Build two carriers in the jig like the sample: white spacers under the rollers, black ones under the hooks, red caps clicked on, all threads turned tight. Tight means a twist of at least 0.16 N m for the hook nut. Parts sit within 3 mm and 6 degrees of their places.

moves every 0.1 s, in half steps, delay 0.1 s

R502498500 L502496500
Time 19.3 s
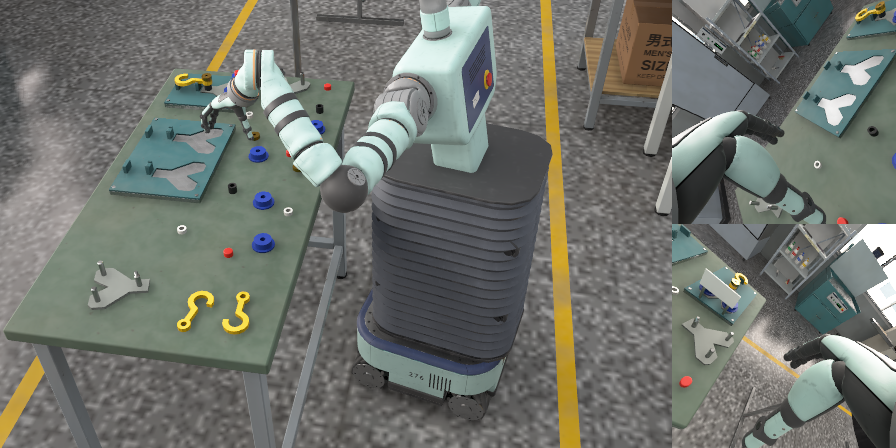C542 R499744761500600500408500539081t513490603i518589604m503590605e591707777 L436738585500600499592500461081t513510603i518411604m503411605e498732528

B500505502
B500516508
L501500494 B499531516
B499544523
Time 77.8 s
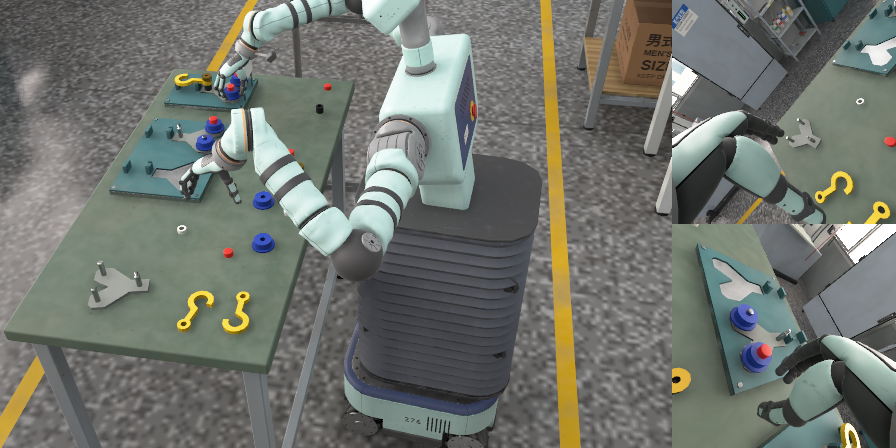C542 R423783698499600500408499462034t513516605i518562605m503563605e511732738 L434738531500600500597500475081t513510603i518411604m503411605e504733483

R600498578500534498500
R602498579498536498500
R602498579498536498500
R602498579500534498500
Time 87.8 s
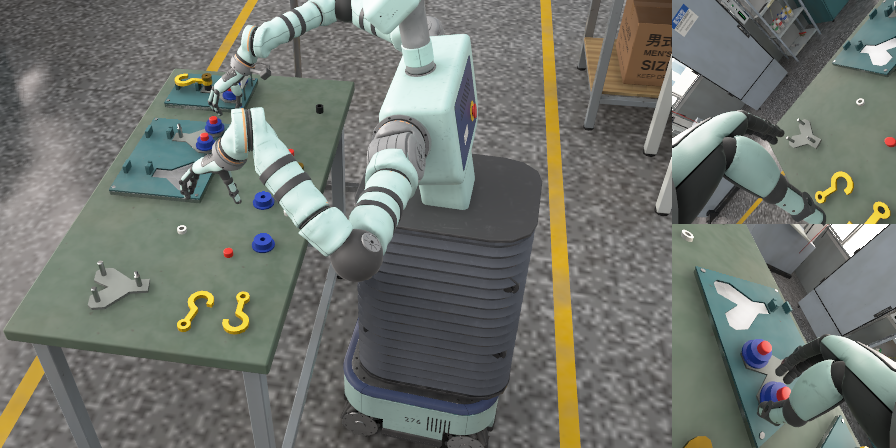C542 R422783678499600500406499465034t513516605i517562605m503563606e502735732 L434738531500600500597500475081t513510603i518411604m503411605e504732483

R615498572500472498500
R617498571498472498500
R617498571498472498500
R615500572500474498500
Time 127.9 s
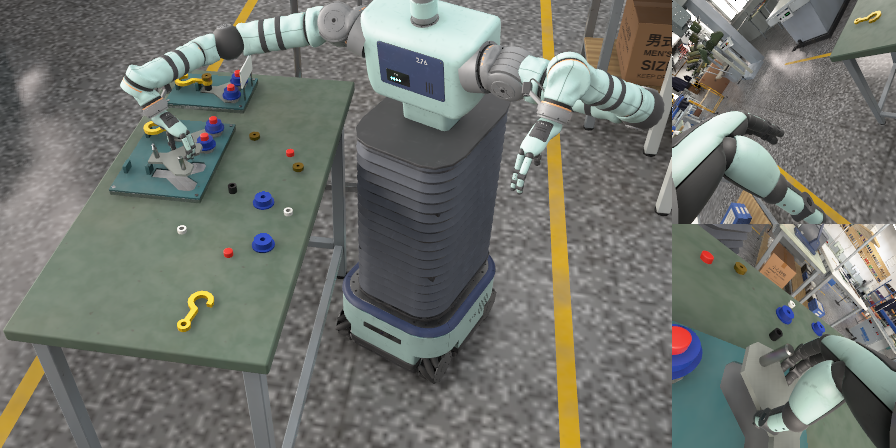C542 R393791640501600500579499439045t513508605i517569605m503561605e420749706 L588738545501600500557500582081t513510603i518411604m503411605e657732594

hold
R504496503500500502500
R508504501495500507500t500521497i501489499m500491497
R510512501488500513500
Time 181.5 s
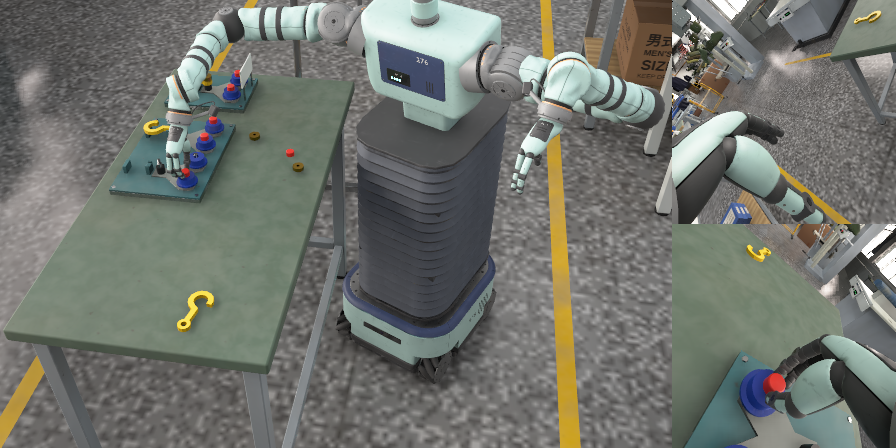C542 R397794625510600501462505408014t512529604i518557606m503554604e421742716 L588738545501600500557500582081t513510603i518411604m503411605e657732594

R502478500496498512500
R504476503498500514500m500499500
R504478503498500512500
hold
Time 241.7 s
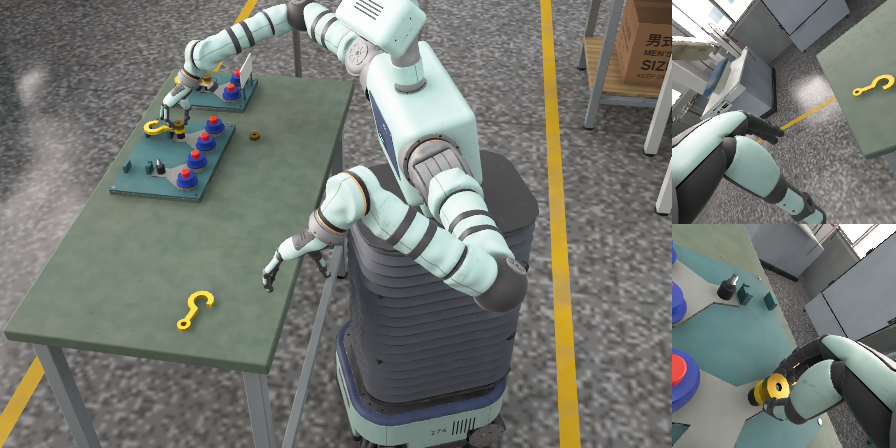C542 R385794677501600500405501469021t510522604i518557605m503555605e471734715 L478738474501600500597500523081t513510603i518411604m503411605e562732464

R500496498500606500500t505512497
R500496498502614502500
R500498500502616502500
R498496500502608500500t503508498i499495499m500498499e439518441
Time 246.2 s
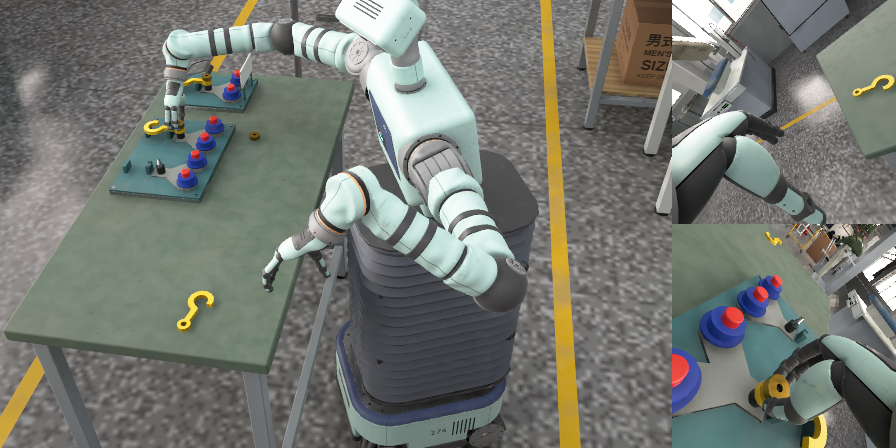C542 R385794677500600500469500405021t511522604i518556605m503556605e461745706 L478738474501600500597500523081t513510603i518411604m503411605e562732464

R502500500500522500500t504520494i500487496m501494498
Rt504522493i499486495m501493498
Rt505523492i498485495
Rm500493498
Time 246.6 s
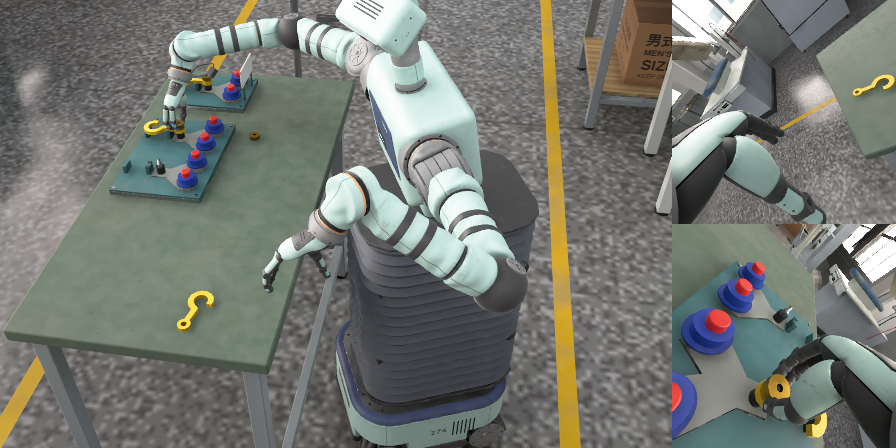C542 R385794677500600500454500411021t511522604i519556605m504555605e464744709 L478738474501600500597500523081t513510603i518411604m503411605e562732464

R504500501500502500500
R502500500500514500500
R502500500500530500500
R502500500500542500500
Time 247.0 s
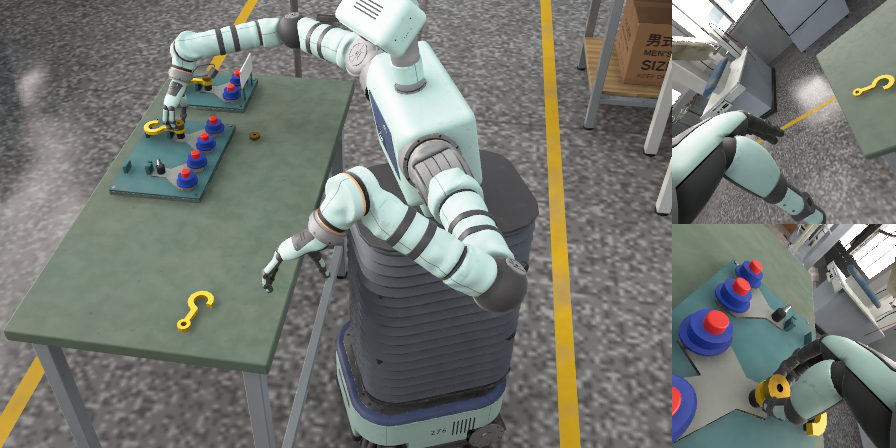C542 R384794677500600500450500414021t512522604i517556605m503555605e465743710 L478738474501600500597500523081t513510603i518411604m503411605e562732464

R502500500500544500500
R502500500498528500500
hold
R502500500500502500500
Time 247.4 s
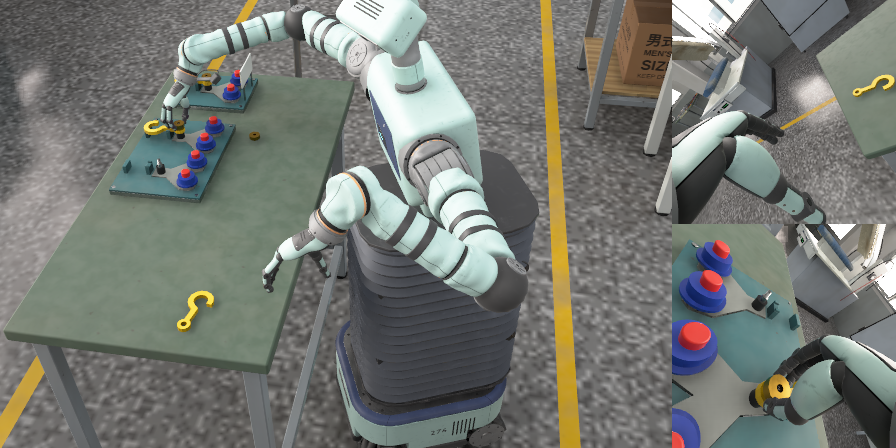C542 R385794676500600500428500430021t510522604i517556605m503555605e469740714 L478738474501600500597500523081t513510603i518411604m503411605e562732464

hold
hold
R502500500500510500500t508523492
R502500500500522500500
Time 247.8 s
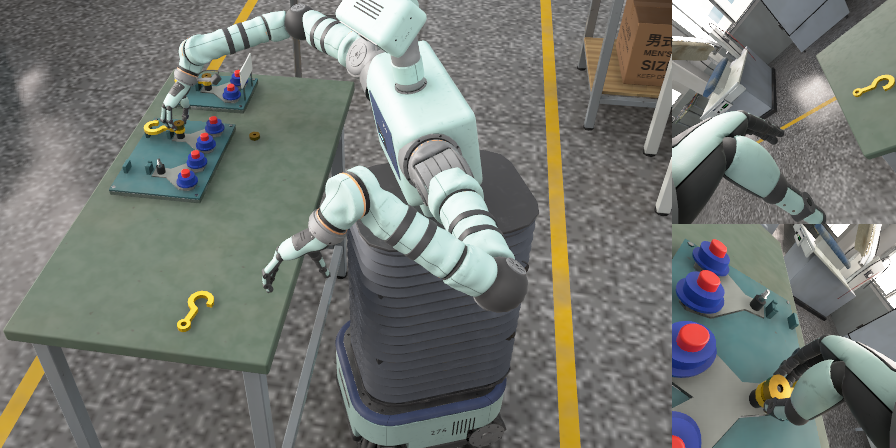C542 R385794676500600500428500431021t510522604i517556605m503555605e469740714 L478738474501600500597500523081t513510603i518411604m503411605e562732464

R502500500502530500500
R502500500500536498500
R502500500500538498500
R502500500500536500500
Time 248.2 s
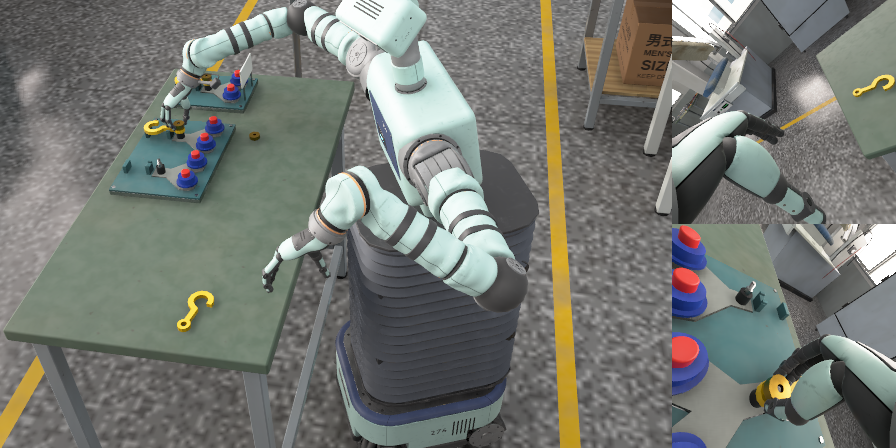C542 R385794676500600500415500448021t509522604i517556605m503556605e471736715 L478738474501600500597500523081t513510603i518411604m503411605e562732464

R502500500500522500500
Rt512523492
hold
hold
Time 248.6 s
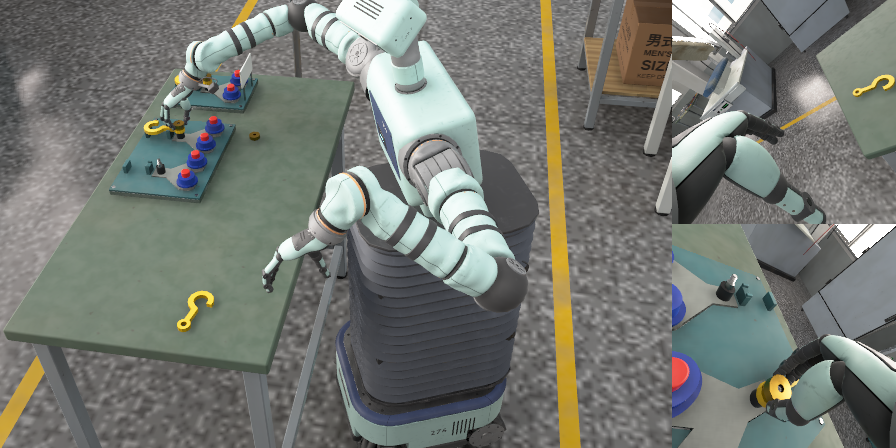C542 R385794676500600500407500462021t507523604i518555605m503556605e471735716 L478738474501600500597500523081t513510603i518411604m503411605e562732464

R502500500500510500500
R502500500500518500500t514523492m500492497
R502500498500524500500
R502498498502526500500
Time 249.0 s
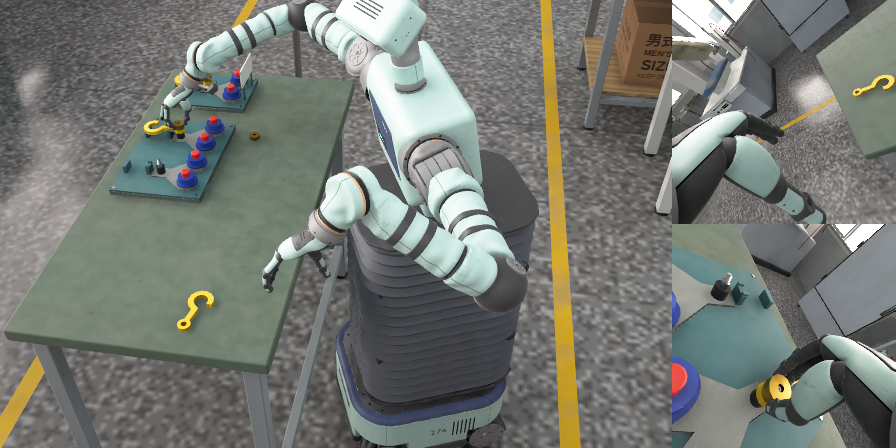C542 R385794676500600499405500468021t508523604i518556605m503556605e471734716 L478738474501600500597500523081t513510603i518411604m503411605e562732464

R500498500502518500500
R500498500500508500500t515524492
hold
Rt516524491
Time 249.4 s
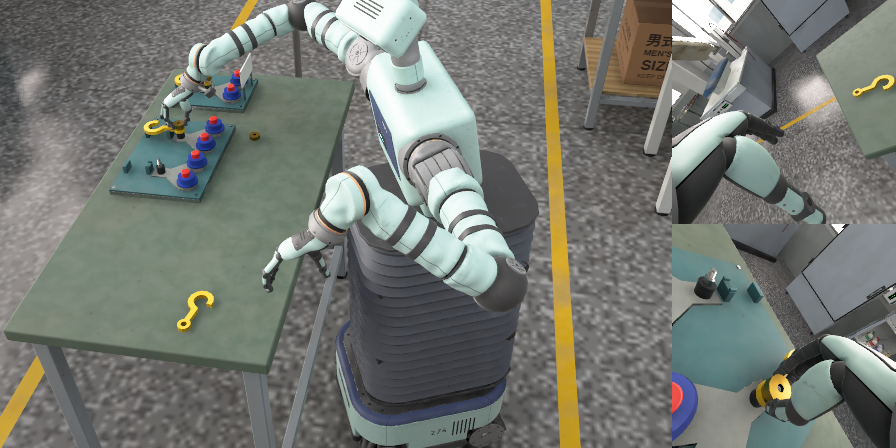C542 R385794676500600500402500480021t508522604i518556605m503556605e471734716 L478738474501600500597500523081t513510603i518411604m503411605e562732464

Rt512518495i499489497m500494498
Rt504506499i500496499m500498499
Rt499500500i500501500m500501500
Rt500499500m500501500
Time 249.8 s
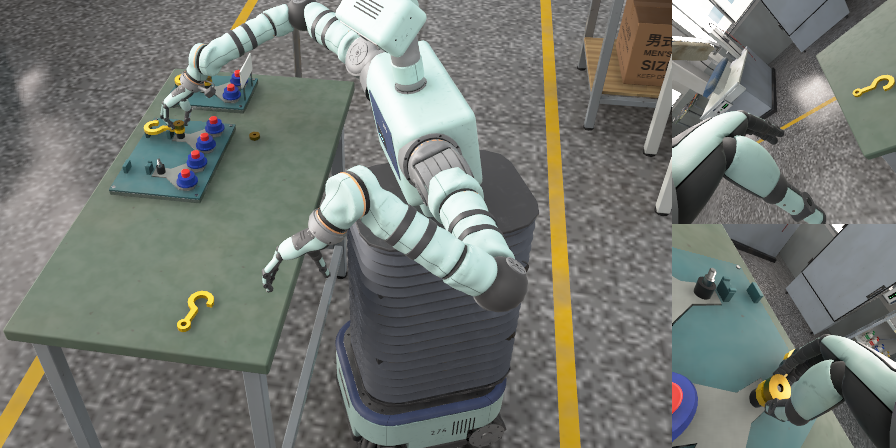C542 R385794676500600500402500480022t508522604i518556605m503556605e471734716 L478738474501600500597500523081t513510603i518411604m503411605e562732464

Rt501499500i500502500m500502500
R502498500t501498500i500503500m500503500
Rt502495500i500506500m500506500
Rt504495500
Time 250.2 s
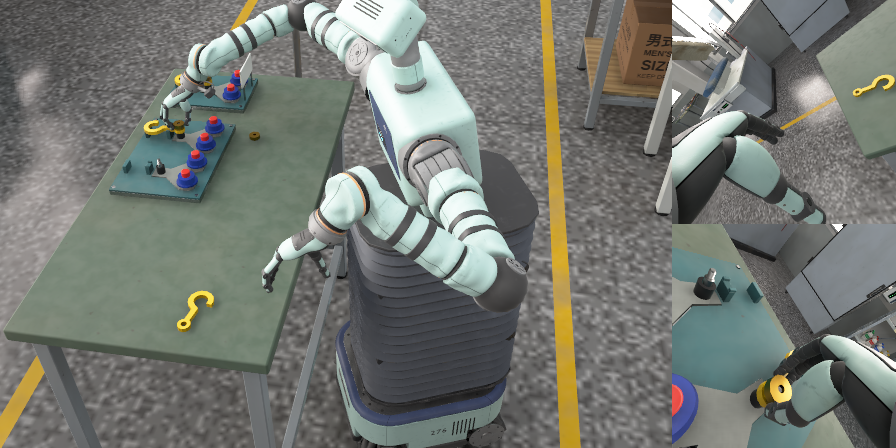C542 R384794676500600500402500480027t507519604i518558605m503558605e471734715 L478738474501600500597500523081t513510603i518411604m503411605e562732464

Rt504497500i500503500
Rt503499500m501501500
Rt502501500
hold
hold
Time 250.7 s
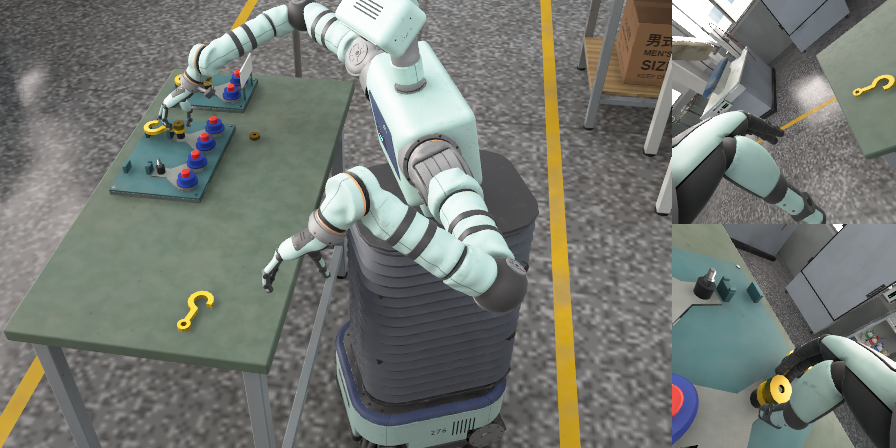C542 R384794676500600500402500481035t512516604i518563605m504563605e471734715 L478738474501600500597500523081t513510603i518411604m503411605e562732464

hold
R502474500
R502452500
R502446498
R504452501
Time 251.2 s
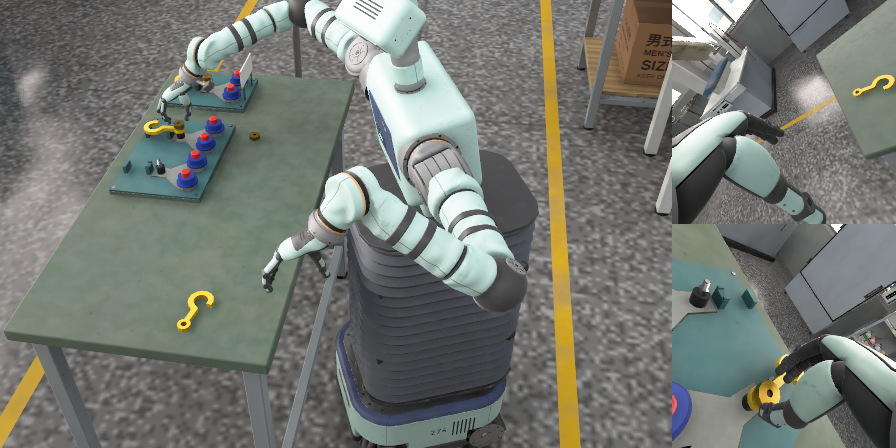C542 R384788676500600500402500481035t512516604i518563605m504563605e472732716 L478738474501600500597500523081t513510603i518411604m503411605e562732464

R502472500
R502490500
hold
hold
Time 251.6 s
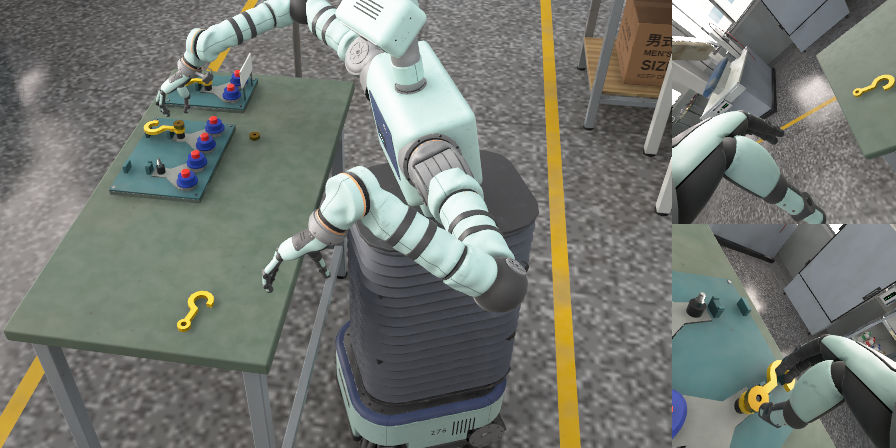C542 R385783676500600500402500481035t512516604i518563605m504563605e472729716 L478738474501600500597500523081t513510603i518411604m503411605e562732464

B500501501
B504509510
R502496500 B509523525
B513536538
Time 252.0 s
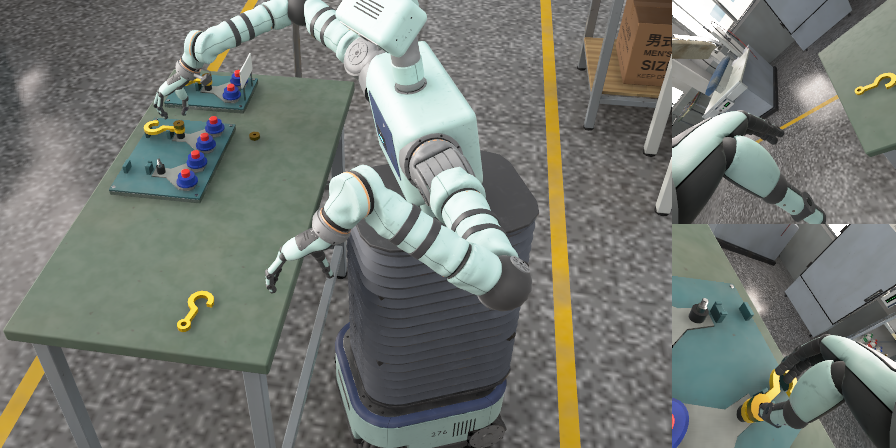C542 R383784671500600499402499478035t512516604i518563605m504563605e471729713 L481737472500600499597500525081t513510603i518411604m503411605e564732463

B514543545
B514541543
R506494503500500500500 B511531533
B506515516
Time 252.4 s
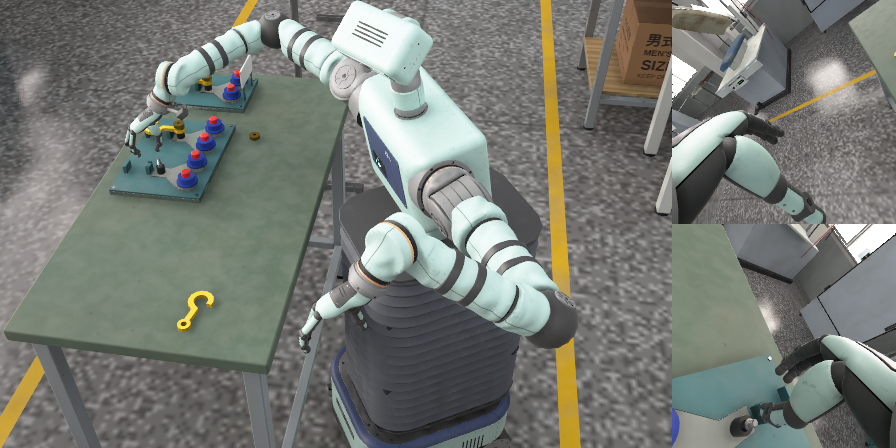C542 R374783627500600501406500466035t512516604i518563605m504563605e455729685 L496740441501600501593499537081t513510603i518411604m503411605e579733448

hold
hold
hold
hold
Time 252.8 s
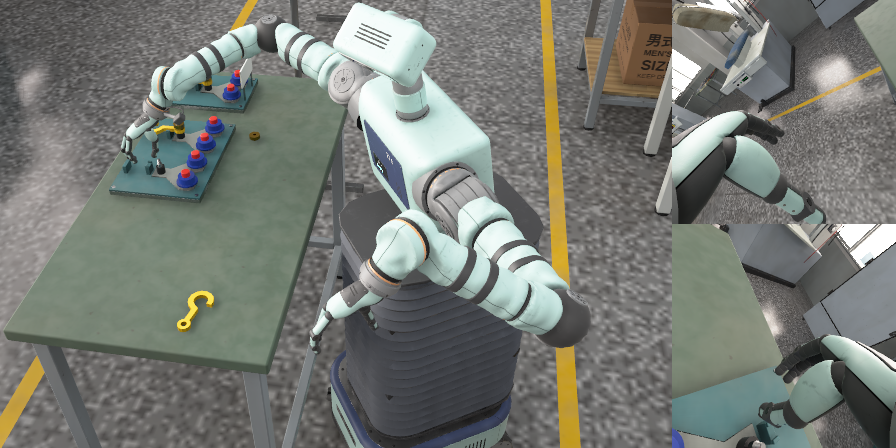C542 R373784626500600499406500465035t512516604i518563605m504563605e453729678 L498737443501600499592500538081t513510603i518411604m503411605e583732445

hold
hold
hold
hold
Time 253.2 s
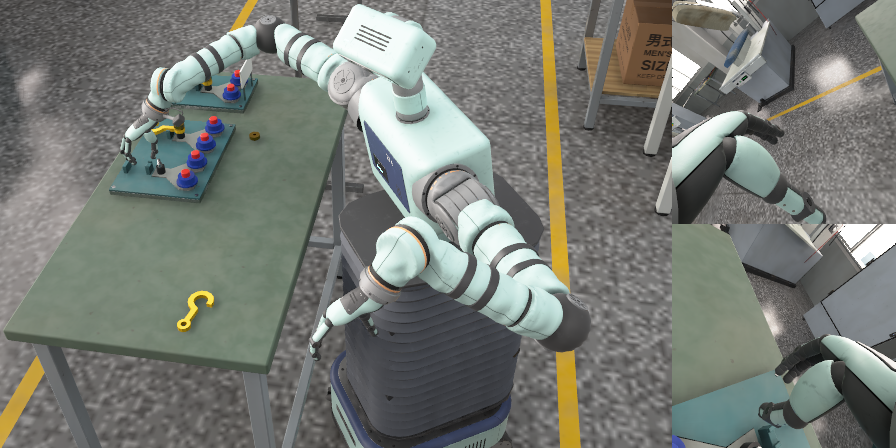C542 R373783624500600500406500465035t512516604i518563605m504563605e453729678 L498739440501600500592499538081t513510603i518411604m503411605e583732445

hold
R509498479500502500500t501498500i500502500m500502500
R519496452500504500500t501497500i500503500
R529496423500506500500m500502500
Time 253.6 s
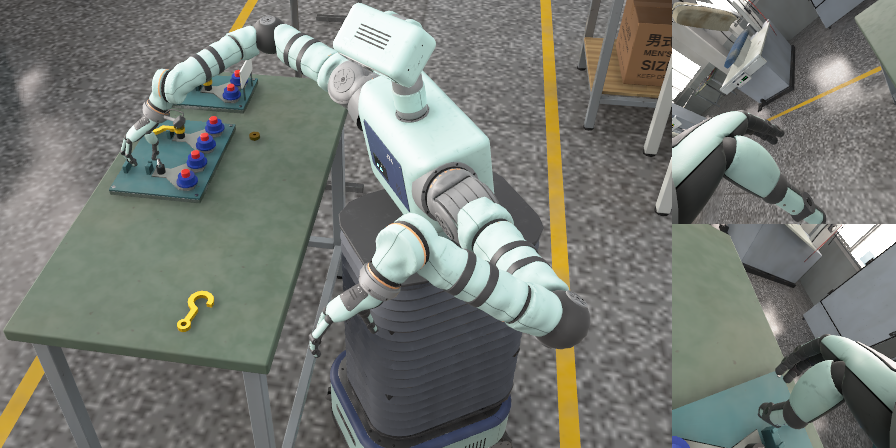C542 R374783621500600500406500466036t513515604i518564605m504564605e452730678 L498738441501600500592500538081t513510603i518411604m503411605e583732445

R538498398500508500500
R543498381500512500500
R543496375500516500500
R545496375500520500500
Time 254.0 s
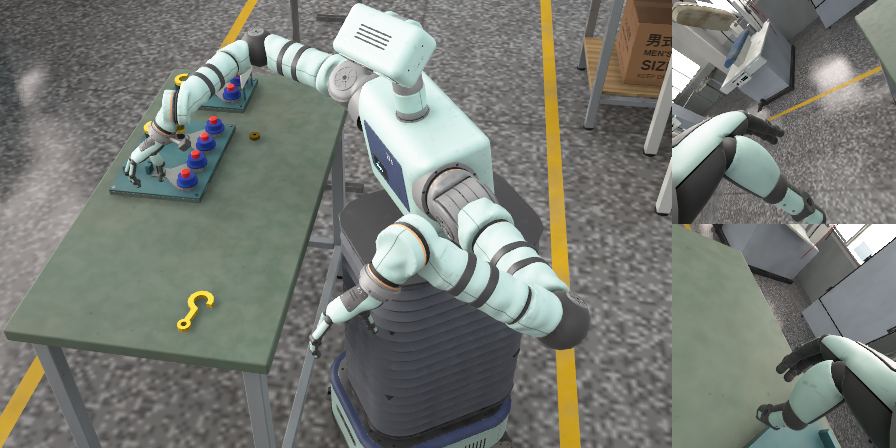C542 R382784598500600500404500473040t513513604i518566605m504566605e445734670 L498738441501600500592500538081t513510603i518411604m503411605e583732445

R545496375498522500500
R545498375498524500500
R545498377500526500500
R545496375500528500500
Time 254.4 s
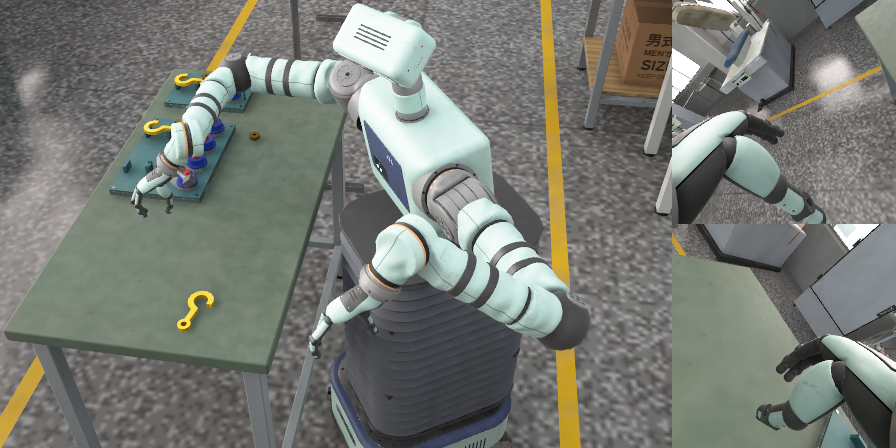C542 R391784570501600500400501490040t513513604i518566605m504566605e433739649 L498738441501600500592499538081t513510603i518411604m503411605e583732445

R545496375500526500500
R547498377500524502500
R547498377498524502500
R545500377498520500500
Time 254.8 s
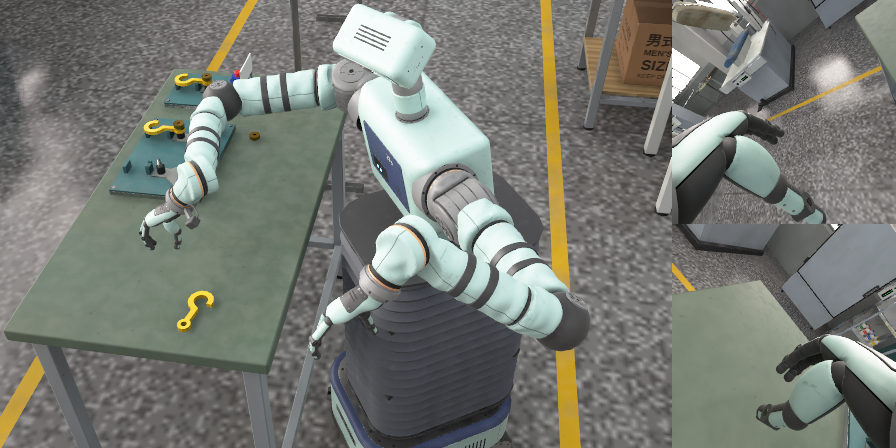C542 R401784542500600501400500510040t513513604i518566605m504566605e429739619 L498738440501600500592499538081t513510603i518411604m503411605e583732445

R545504379498516500500
R542520389498512502500
R535536406498510502500
R522542442498506500500
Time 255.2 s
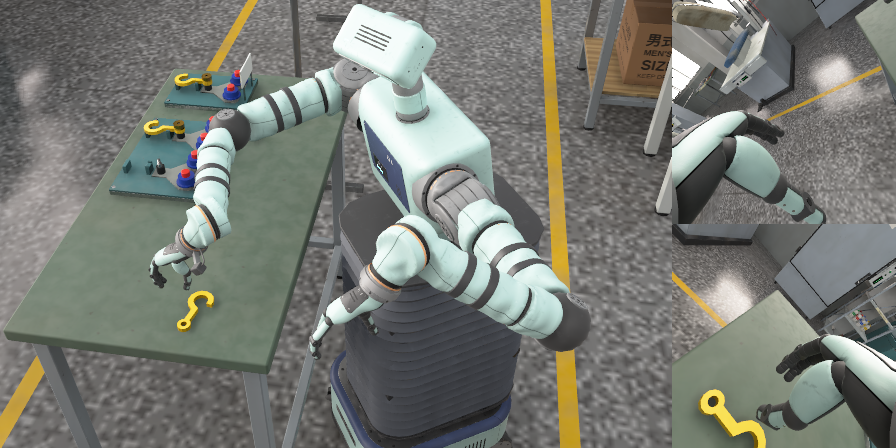C542 R410787516500600501402500522040t513513604i518566605m504566605e436739589 L498738440501600500592499538081t513510603i518411604m503411605e583732445

R511538477498504500500
R502522498
R499506504
hold
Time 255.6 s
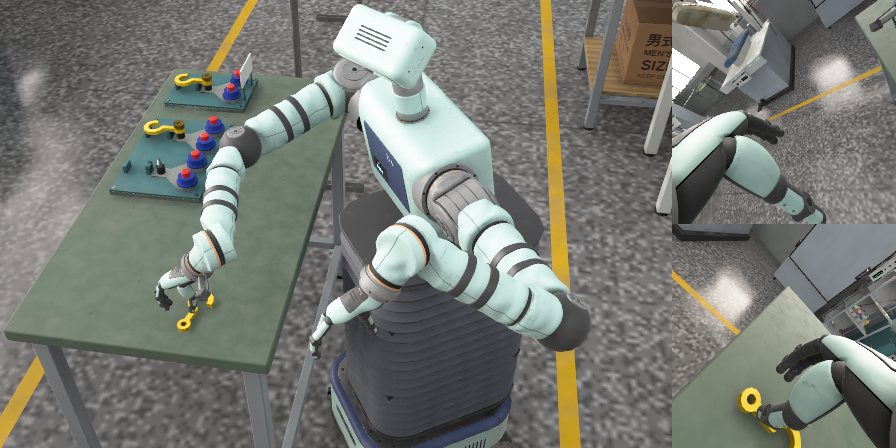C542 R412794510500600500403500525040t513513604i518566605m504566605e443743579 L498738441501600500592500538081t513510603i518411604m503411605e583732445

hold
R502512502
R502530502
R502540502
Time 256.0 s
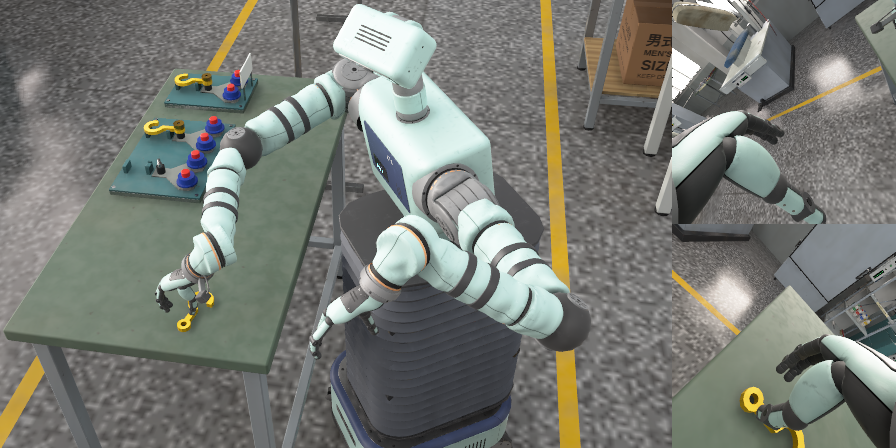C542 R412797510500600500403500524040t513513604i518566605m504566605e443744579 L498738440501600500592500538081t513510603i518411604m503411605e583732445

R502544502t500503500i500497500m500497500
R502538502t500505500i500495500m500495500
R502528502t500505500i500495500m500495500
R502512502t500504500i500495500m500495500
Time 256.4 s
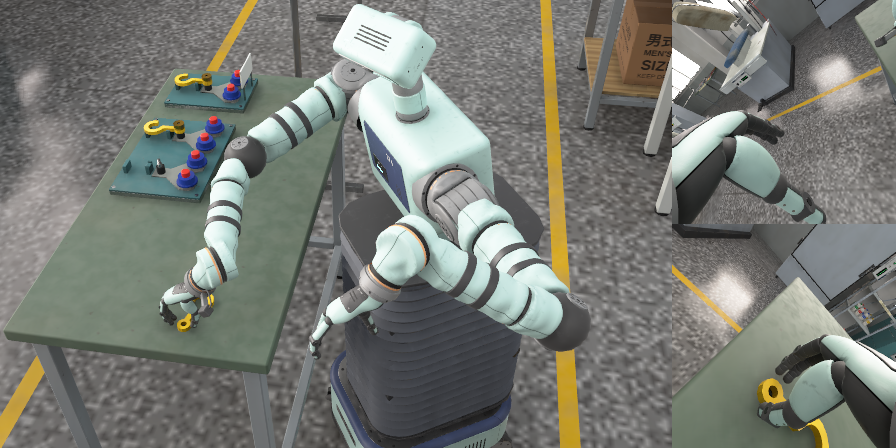C542 R412806510500600500403500524033t513516604i518562605m504562605e445749578 L498738440501600500592500538081t513510603i518411604m503411605e583732445

R501502504t500504500i500495500m500495500
R501498504i500495500m500495500
Rt500503500i500494500m500495500
Rt499499500i500494500m500499500
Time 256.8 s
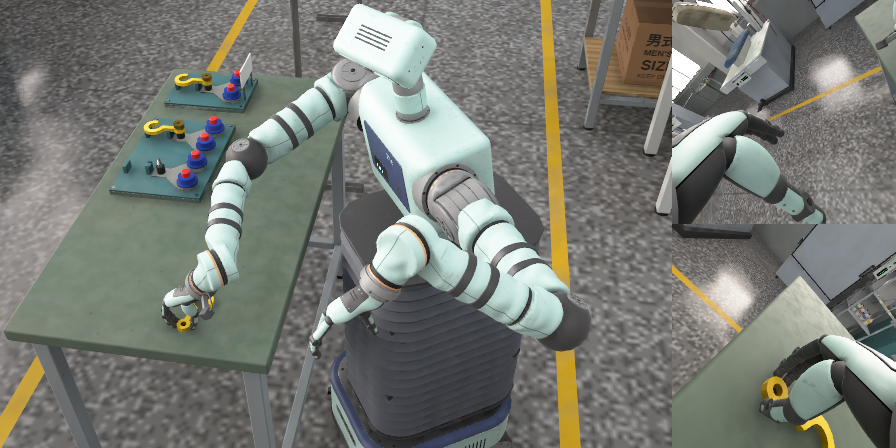C542 R412807510500600500403500524025t513519604i518557606m504557606e445750578 L498738441501600500592500538081t513510603i518411604m503411605e583732445

Rt500501500i500499500m500499500
Rt500507499i499497499m500498499
Rt501513497i499494497m500496498
R502496502t501515496i499491497m500495498
R501478504
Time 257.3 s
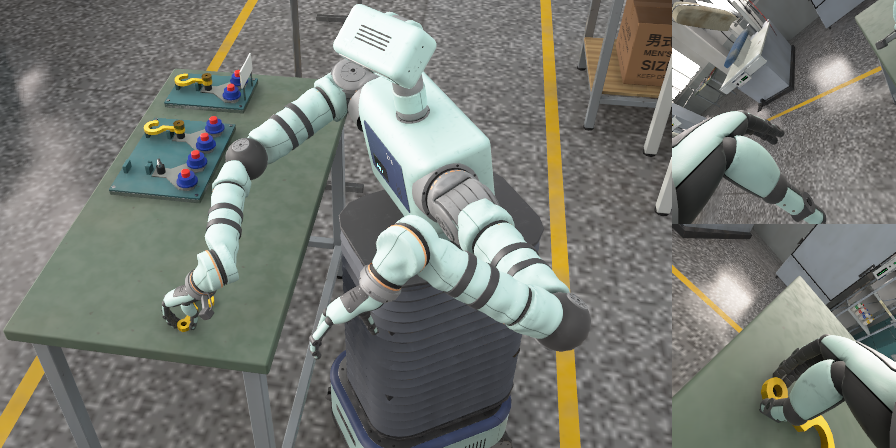C542 R412807510500600500403500524023t513520604i518555605m504556605e445750578 L498738440501600500592500538081t513510603i518411604m503411605e583732445

R501452506m500494499
R498420514500496500500t500509498i500494499m500496499e477456517
R494400527500488500500
R485412565500478500500t500510498i500493498m500495498
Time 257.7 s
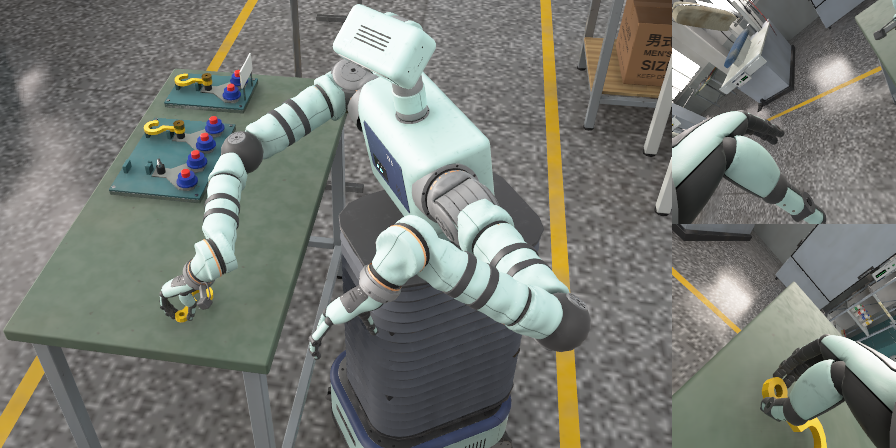C542 R412798511500600500403500523022t513521604i518555605m503556606e442745580 L498738440501600500592500538081t513510603i518411604m503411605e583732445

R476436602500470500500t501512498i500492498
R469464621500460498500t501513497i499491498m500494498
R466486629502452498500
R466496631502448500500
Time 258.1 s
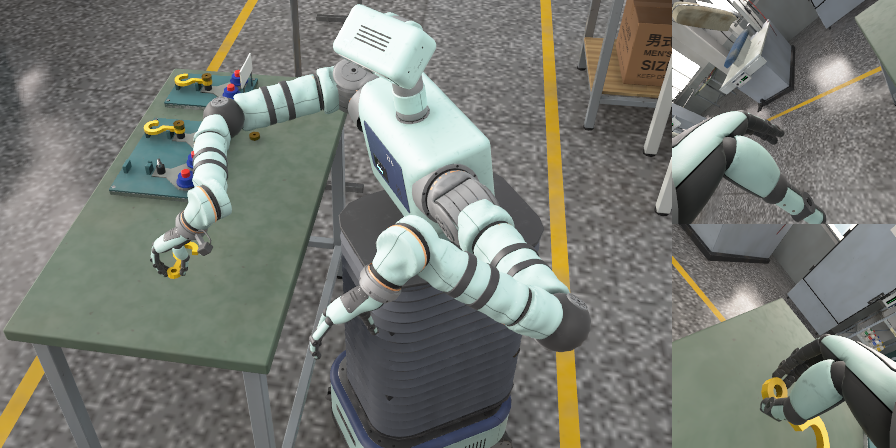C542 R407784529500600499400500501022t513521605i518555605m503556606e430739605 L498738441501600500592500538081t513510603i518411604m503411605e583732445

R468498629500446500500t501514496i500492497m501495498
R468498629500444498500
R466498631502444498500
R466498631500446500500
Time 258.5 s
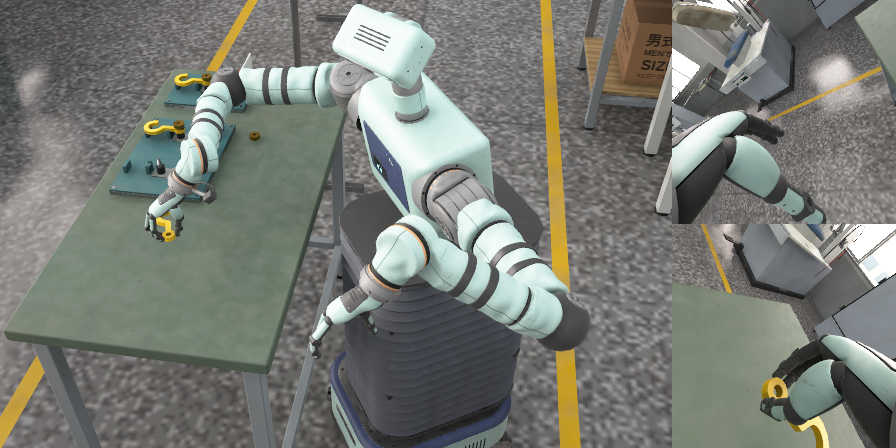C542 R400784557500600499408500461022t513521604i518554605m503556606e431742642 L498738441501600500592500538081t513510603i518411604m503411605e583732445

R466498631500446500500
R466498629502444500500
R464496626500444500500
R464496626500446500500
